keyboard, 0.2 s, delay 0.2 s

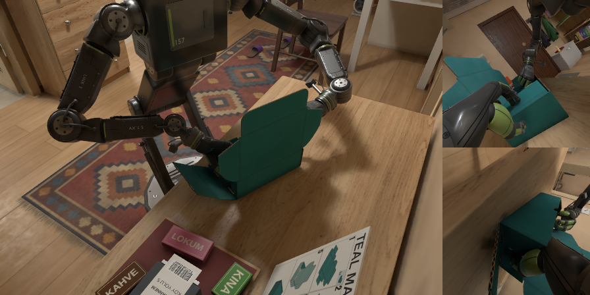R 6 716 673, 42 46 -78, 79 23 56, 0, tips 16 41 123, 19 54 125, 8 51 124, -10 43 56, -22 42 51. L 191 673 808, -48 82 -31, 69 57 44, 41, tips 15 -19 124, 24 -75 126, 6 -75 125, -10 -40 66, -21 -39 59. Base. Camera 752, -2 67 75, 100 3 0

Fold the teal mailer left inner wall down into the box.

L> a3 f14 w2 x12 thumb 0 1 0 little 0 0 -1
